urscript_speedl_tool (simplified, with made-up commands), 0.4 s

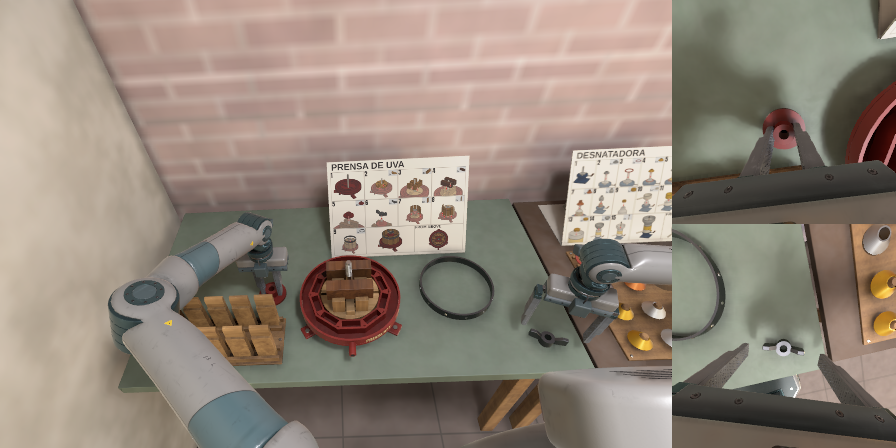R 498 854 460, 0 100 0, 93 0 -37, 128. L -229 902 624, 0 100 0, 100 0 1, 36. Base. Camera 925, -3 71 70, 100 5 0

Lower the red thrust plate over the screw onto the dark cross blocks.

right: speedl(in_tool([0.000, 0.000, 0.000, 0.00, 0.00, 0.00]), a=5)
right: rq_move(0)
left: speedl(in_tool([-0.008, 0.037, -0.125, 0.00, 0.00, 0.00]), a=5)
left: rq_move(204)
set_base([0.000, 0.000, 0.000])
